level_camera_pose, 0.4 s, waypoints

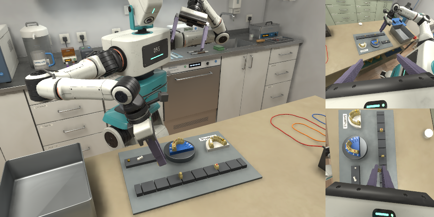R -23 494 600, 32 95 4, 12 0 -99, 14. L 102 247 1097, -23 68 -70, -95 -31 1, 128. Camera 594, -2 46 89, 100 4 0
R494624400532595504512500401014 L525562524477568430405469501128

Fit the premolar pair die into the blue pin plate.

R505621416528596491468500405009 L526562524
